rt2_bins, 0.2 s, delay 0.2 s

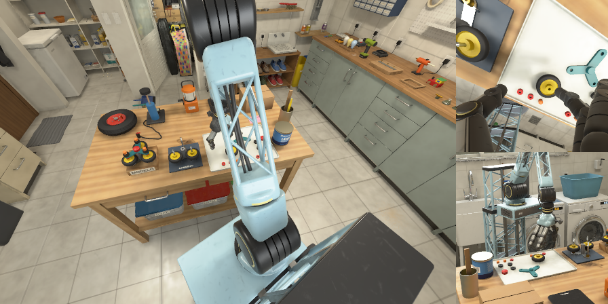R 591 -195 1003, 0 1 -100, 10 -99 -1, 95, tips 0 -62 176, 30 122 159, 0 57 178, -30 120 161. Camera 4 159 1711, 54 -36 -76, -56 -83 0

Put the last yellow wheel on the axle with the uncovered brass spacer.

0 121 114 114 129 128 117 98 128 128 128 128 128 128 128 128 128 128 128 128
